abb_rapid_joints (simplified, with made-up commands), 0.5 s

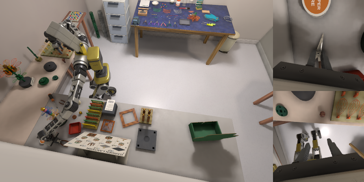R joints 106 59 -82 125 -66 105 -110, 315 -217 222, -9 0 -100, -1 -100 0, 58. L joints 66 83 -83 49 98 -74 -59, 327 695 13, 2 3 -100, -42 -91 -3, 17. Torso joints 357. Base. Camera -367 1001 1232, -5 -50 -86, -99 14 -2
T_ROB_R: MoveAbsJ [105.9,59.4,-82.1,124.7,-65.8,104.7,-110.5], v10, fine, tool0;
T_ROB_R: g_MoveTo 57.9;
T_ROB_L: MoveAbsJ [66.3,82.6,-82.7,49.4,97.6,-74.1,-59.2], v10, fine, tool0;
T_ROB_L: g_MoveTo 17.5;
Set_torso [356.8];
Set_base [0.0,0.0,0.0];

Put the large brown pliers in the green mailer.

T_ROB_R: MoveAbsJ [105.0,58.7,-83.4,124.3,-67.7,102.9,-101.5], v20, fine, tool0;
T_ROB_L: MoveAbsJ [68.6,84.4,-80.9,51.8,95.2,-77.5,-58.1], v20, fine, tool0;
T_ROB_L: g_MoveTo 1.3;
